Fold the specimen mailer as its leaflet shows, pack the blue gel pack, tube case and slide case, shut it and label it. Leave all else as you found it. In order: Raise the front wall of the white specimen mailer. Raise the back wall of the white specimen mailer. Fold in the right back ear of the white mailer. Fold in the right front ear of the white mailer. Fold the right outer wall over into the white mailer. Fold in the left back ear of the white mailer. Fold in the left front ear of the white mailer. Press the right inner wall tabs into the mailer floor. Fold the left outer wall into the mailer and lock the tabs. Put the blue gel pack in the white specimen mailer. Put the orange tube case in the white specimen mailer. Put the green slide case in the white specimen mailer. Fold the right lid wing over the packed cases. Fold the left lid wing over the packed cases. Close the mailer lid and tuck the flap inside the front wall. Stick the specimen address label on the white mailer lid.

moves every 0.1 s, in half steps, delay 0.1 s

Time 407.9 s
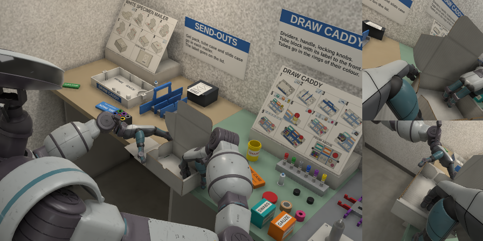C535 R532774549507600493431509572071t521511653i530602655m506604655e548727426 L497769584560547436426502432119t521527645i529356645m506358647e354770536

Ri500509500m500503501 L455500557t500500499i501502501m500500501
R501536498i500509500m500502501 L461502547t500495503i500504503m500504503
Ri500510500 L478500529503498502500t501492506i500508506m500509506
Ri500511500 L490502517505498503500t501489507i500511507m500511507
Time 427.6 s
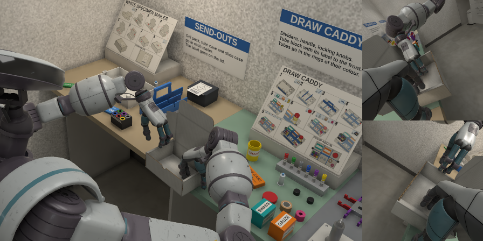C535 R533773549509599494432511573078t521508653i532604656m506608654e549726425 L492757588505600497420506560057t521479653i530404654m506399659e369732574

R524506486535500488500i498504499 L535498479515512495500t500511500i500490500m500499496
R515508490526500492500 L535536483519516491500m501506496
Ri499502500 L526564503519516488500m500507498
L519584516516516488500
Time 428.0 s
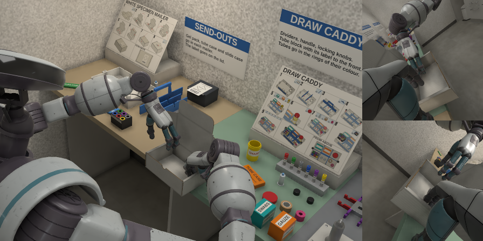C535 R538773548518597516433500574080t521507653i530608655m506609654e550729412 L498757585508599506425503566082t521492654i530392654m505387656e374732574

L516586516516516488500
R509506517 L522558527514510492500
R525504536500498500500 L527526537
R534504550 L532506549503498499500
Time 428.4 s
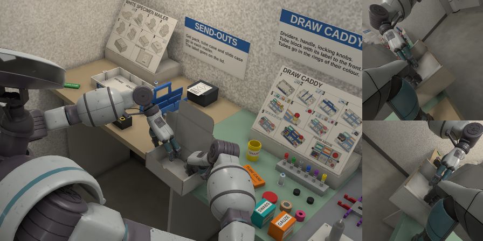C535 R539773550518597516433500574081t521507653i530608655m506609654e549730413 L503772590517597515432500574082t521493654i530392654m505391655e375737571

R535508555500498500500 L530508552500496500500
R532508556500498500500 L531506550500496500500
R531504553500496500500e492484560 L529504549
R537502559 L533500554500496500500
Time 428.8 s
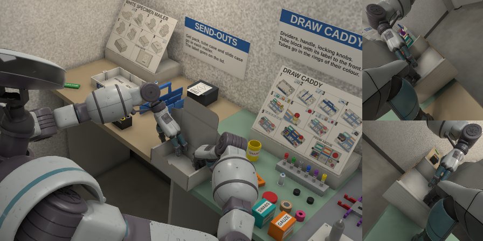C535 R546774561517597517431500573081t521507653i530608655m506609654e547728425 L510773601517597516431500573082t521493653i530391654m505391655e385735571

R545502570500498500500 L538502566
R537506563498498499500 L534504557502496501500
R526506543499498497500 L523506539
R512504519 L509502519503498499500
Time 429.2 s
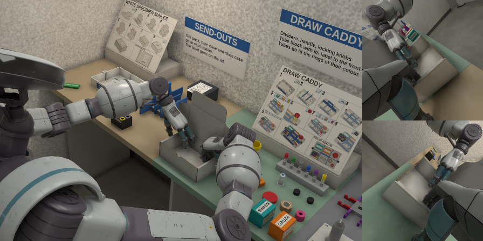C535 R555774575516597517429500571081t521507653i530608655m506609654e544724441 L517772613517597516430501571082t521493653i530391654m505391655e397729572

R502498504
R486482487 L489484487e477498507
R471466474 L476466470
R467450469 L469448466
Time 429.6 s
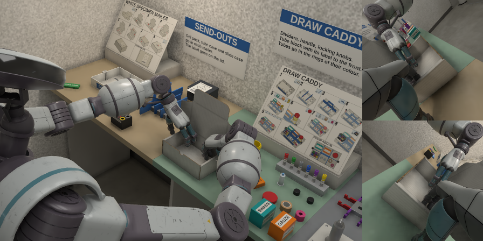C535 R556772577517597517429500571081t521507653i530608655m506609654e544723443 L518771615517597517429500570082t521493653i530391654m505391655e398728573

R471438471 L471438471
R477432475e521478475 L474436478
R480434479e521474480 L480436479
R485452461500514504500 L470452476496484500500
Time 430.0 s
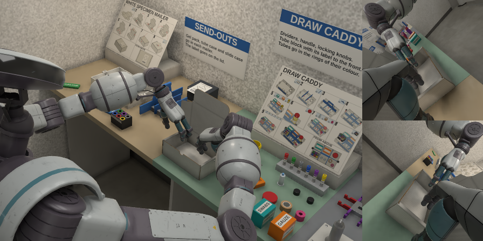C535 R549760570518597517429501571081t521507653i530608655m506609654e548720436 L512758609517597518429500570082t521493653i530391654m505391655e389727575

R488474437501536510500 L454472468491462499500
R492488419502550513500 L441490463488450497500
R489486415502552513500 L440486460489448496500
R489490415503552511500 L439488462489448496500
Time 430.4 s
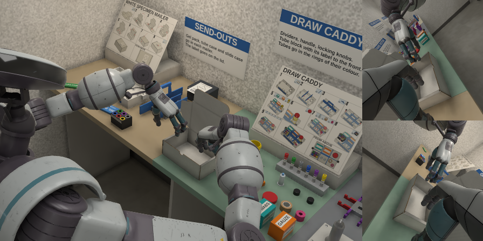C535 R547752559517598514447497585081t521507653i530608655m506609654e553720421 L503751602514598517415503552082t521493653i530391654m505391655e374729576

R490492418503552511500 L441492463488448497500
R492492419500552512500 L442492464488448497500
R492490419500552512500 L442490464489448498500
R493490417500552512500 L441490463489448498500
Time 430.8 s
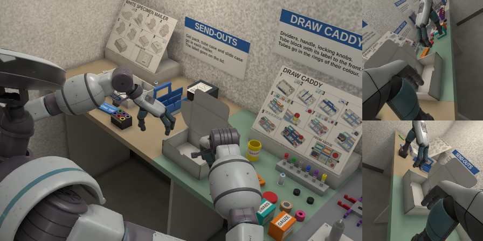C535 R544750540514599510484492598081t521507653i530608655m506609654e554723400 L490748594510599514401508515082t521493653i530391654m505391655e355732573

R491492416500552512500 L441490463489448498500e437500484
R493490417501554510500 L441490463489448498500
R492490419501554510500 L442490464488448497500
R490492418498552511500e495494446 L441492463487448499500
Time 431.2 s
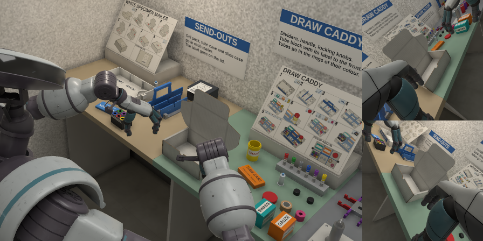C535 R542747522509599508523490597081t521507653i530608655m506609654e552724383 L477746586507599510403509476082t521493653i530391654m505391655e341733569

R492492419498550511500 L442490464488448500500
R495494441499536506500 L459492476493462500500
R498500476498516503500 L484498488
R501502498
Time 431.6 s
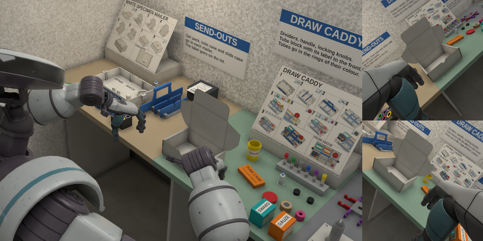C535 R540745506505600507555491583081t521507653i530608655m506609654e551723372 L465743579507600504418508443082t521493653i530391654m505391655e334735566

hold
hold
hold
hold
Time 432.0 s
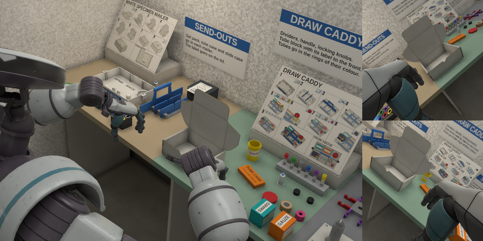C535 R540745506504600506557493582081t521507653i530608655m506609654e551723373 L465744579506600504419507442082t521493653i530391654m505391655e334735566

R498500499 L497498498
L495498497
R500500500
hold
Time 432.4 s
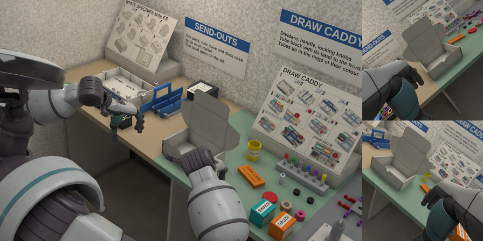C535 R540745506504600506557493582081t521507653i530608655m506609654e551723373 L465743578506600504419507442082t521493653i530391654m505391655e334734566

hold
hold
R500500500 B502501500
B509504500
B521510499
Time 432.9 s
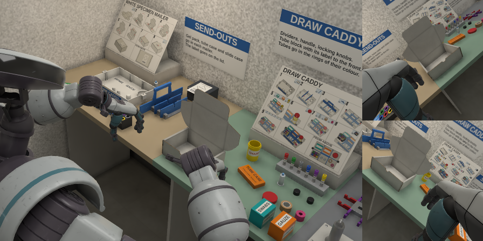C535 R540745506504600506557493582081t521507653i530608655m506609654e551723373 L465743578506600504419507442082t521493653i530391654m505391655e334734566

B535516499
B546522498
B552525498
B555526498
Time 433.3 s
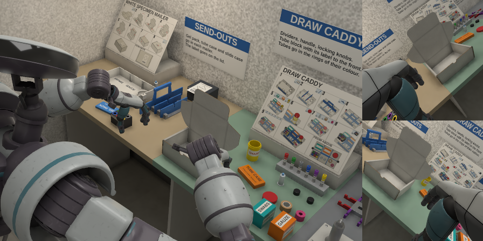C535 R546745522504600506557493582081t521507653i530608655m506609654e555723386 L471743594506600504418507443082t521493653i530391654m505391655e339734580

B553525498
B547522498
B538518499
B526512500
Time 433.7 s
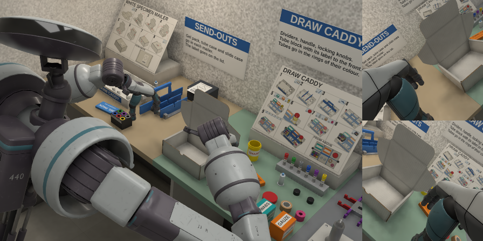C535 R554745545504600505557493582081t521507653i530608655m506609654e563723409 L480744618506600504418507443082t521493653i530391654m505391655e348734604

B512506500
hold
hold
hold
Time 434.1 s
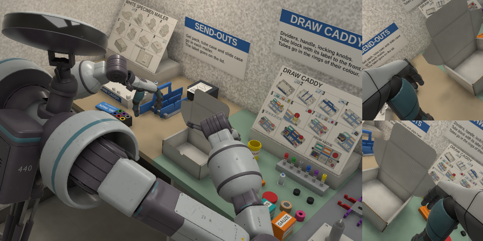C535 R556745550504600505557493582081t521507653i530608655m506609654e566723417 L482743623506600504418507443082t521493653i530391654m505391655e350734612

hold
hold
hold
hold
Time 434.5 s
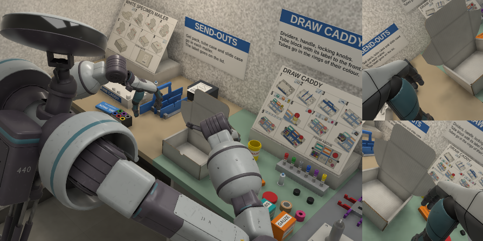C535 R556745549504600505557493582081t521507653i530608655m506609654e566723416 L482744622506600504418507443082t521493653i530391654m505391655e350734611

hold
hold
L467512532500494500500i500501500
L433524563499486502500
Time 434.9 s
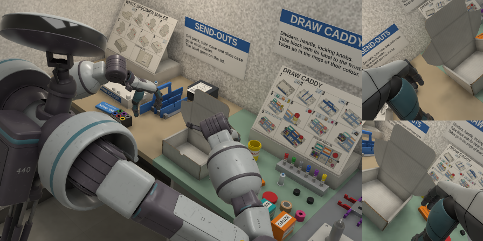C535 R556745549504600506557493582081t521507653i530608655m506609654e566723416 L481743622506600504418507443082t521493654i530391654m505391655e350734611

L416528576497484501500t500496500i500504500m500502499
L415526573497484501500t500500499i500501500
L417526574499484502500t500498500i500502500
L420528574499484502500t500501500i500499500
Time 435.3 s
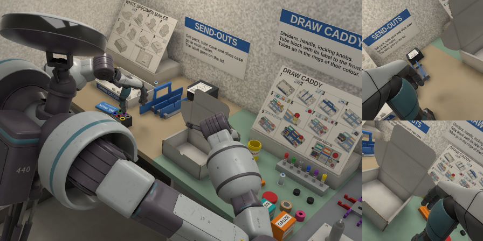C535 R556745549504600506557493582081t521507653i530608655m506609654e566723416 L464749639505600503425506434078t521491653i530394654m505392654e333726608

L422528575499484502500
L420528574501484503500
L418526573501484503500
L418526573499482502500
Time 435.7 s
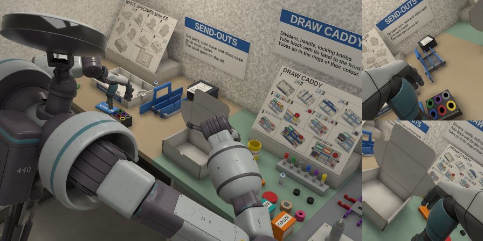C535 R556745549504600506557493582081t521507653i530608655m506609654e566723416 L447755655503600503433504425079t521492653i530393654m505393654e318715604

L420526574499482502500t500499500e458442489
L426526568499486502500e466448491
L454514543502492501500
L482506515502496501500
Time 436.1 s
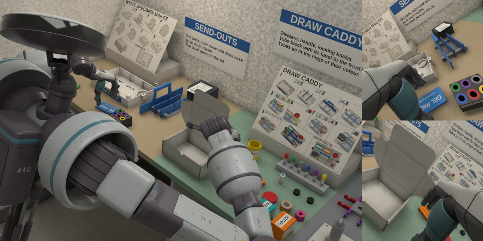C535 R556745549504600506557493582081t521507653i530608655m506609654e566723416 L431760669502600502442503418078t521492653i530393654m505393654e308703602

L499498502
hold
L501504498t500502500i500498500m500498500
L503518499t500505500i500494500m500495500
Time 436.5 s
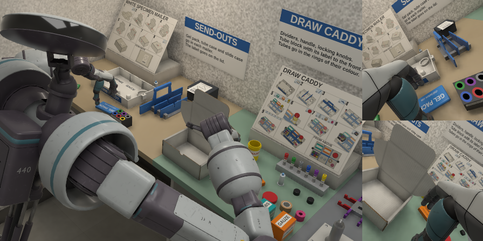C535 R556745549504600506557493582081t521507653i530608655m506609654e566723416 L430760670502600503443503418078t521491653i530393654m505393654e308703601

L505536499t500509500i500491500m500492500
L508544498m500493500
L508544498
L505536499
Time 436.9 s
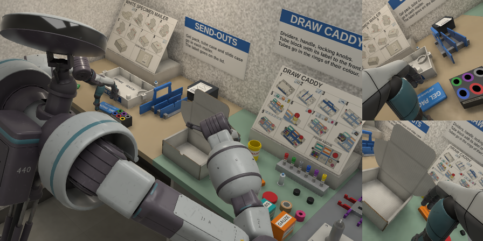C535 R556745549504600506557493582081t521507653i530608655m506609654e566723416 L431767670502600503443503418094t521499653i530385655m505385654e309708601

L501532498
L500528500
L498528499
L500516500
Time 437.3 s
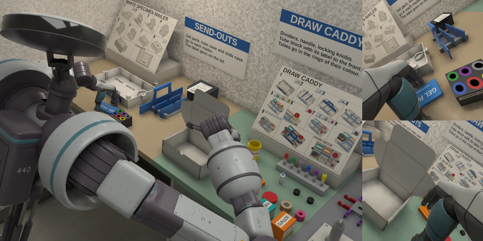C535 R556745549504600506557493582081t521507653i530608655m506609654e566723416 L432774670502600503443503418096t521501653i530384654m505384654e310713599

L500504500
Lt500497500i500504500m501504500
Lt501495500i500505500m501505500
hold
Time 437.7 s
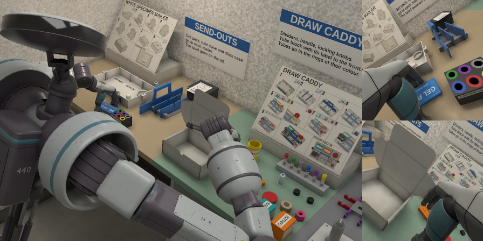C535 R556745549504600506557493582081t521507653i530608655m506609654e566723416 L432775670502600502443503418094t521501653i530386654m506386654e311714599

Lt501498500i500501500m500500501
Lt501494501i500504501m500502501
Lt501488501i500507500m500504500
Lt501487501i500508500
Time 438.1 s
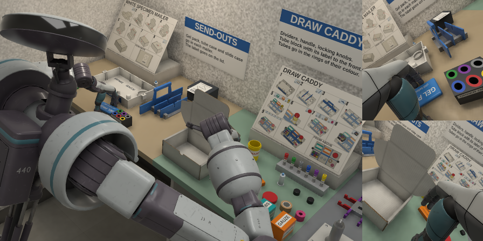C535 R556745549504600506557493582081t521507653i530608655m506609654e566723416 L431775669501600502443503418090t521499653i530390655m506389655e311714599

Lt501484501i500508500m500504500
Lt501485500i500508500m500505500
Lt501486500i500507500m500506500
Lt500487499i500507499m500506499
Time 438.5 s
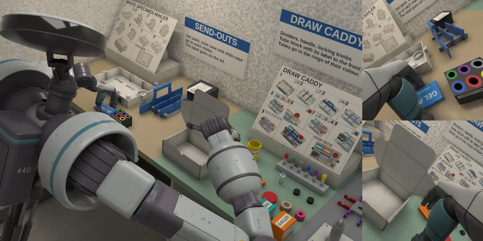C535 R556745549504600506557493582081t521507653i530608655m506609654e566723416 L431775669501600502443502418069t522487654i530400655m506395655e311714599

Lt500487498i500507499m500507499
Lt500488498i500508499m500508499
Lt501488499i500508500m500508500
L501498503t501489499i500509499m500507500
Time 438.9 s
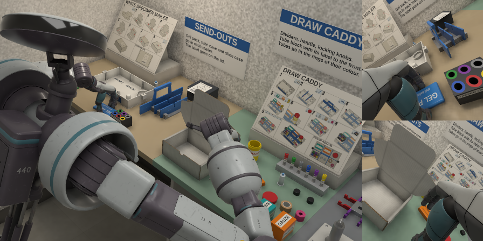C535 R556745549504600506557493582081t521507653i530608655m506609654e566723416 L431775669501600502443503418055t521479653i530405654m506403654e311714599

L499488502t501487499i500509499
L499466502t501486498i499510498m500506499
L500440500i499510499
L501440498
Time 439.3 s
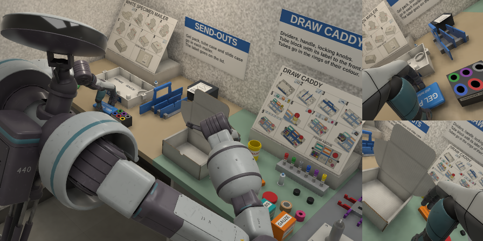C535 R556745549504600506557493582081t521507653i530608655m506609654e566723416 L431770670502600503443503418053t522479653i530407654m506405654e310712600

L501468498
L500494500
hold
hold
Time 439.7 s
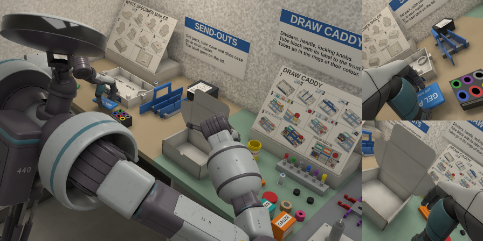C535 R556745549504600506557493582081t521507653i530608655m506609654e566723416 L432764670502600503443503418053t522479653i530407655m506405654e309707601

hold
hold
L502500501
hold
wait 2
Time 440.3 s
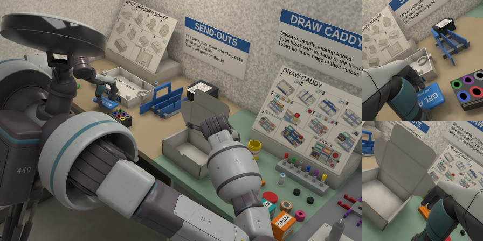C535 R556745549504600506557493582081t521507653i530608655m506609654e566723416 L432764670502600503443503418053t522479653i530407655m506405654e309708601

L529464475500520500500
L558432448500540500500
L576424433500548500500
L583442426498550499500
